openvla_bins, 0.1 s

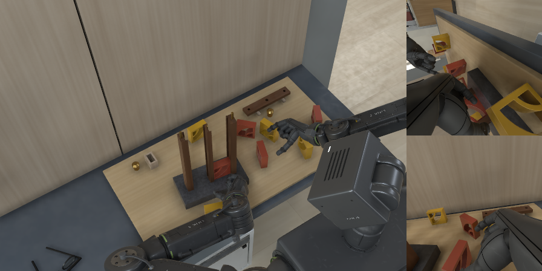R 208 14 1476, -72 54 44, -22 -78 59, 50, tips 12 -3 104, 13 82 105, 5 36 62, -8 34 55, -18 33 50. L 56 148 1420, -60 -11 79, -76 40 -52, 21, tips 13 -16 104, 12 -63 106, 5 -36 62, -9 -34 55, -18 -33 50. Base. Camera 1304, -5 -59 -80

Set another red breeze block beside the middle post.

122 133 132 128 128 128 148 128 130 128 128 126 128 128 128 128 128 128 128 128 128 128 128 128 128 128 128 128 67 128 128 128 128 128 128 128 128 128 128 128 128 128 128 128 128 128 128
